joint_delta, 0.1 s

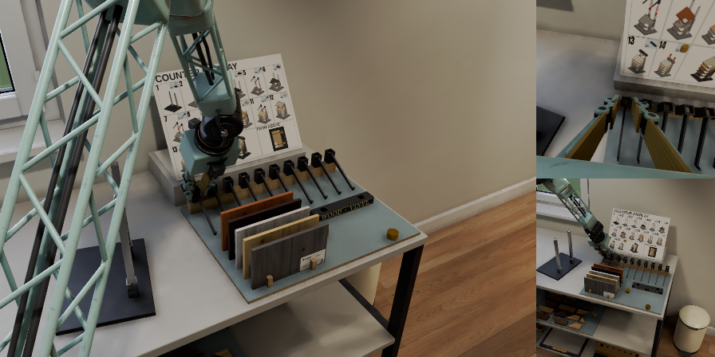R joints 43 38 110 70 22 -107, 732 -500 89, 52 0 -85, 0 -100 0, 31. Torso joints 43. Base. Camera -311 -94 809, 73 -44 -53, -50 -86 2

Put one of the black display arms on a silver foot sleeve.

R498504500517496485500 B500500500
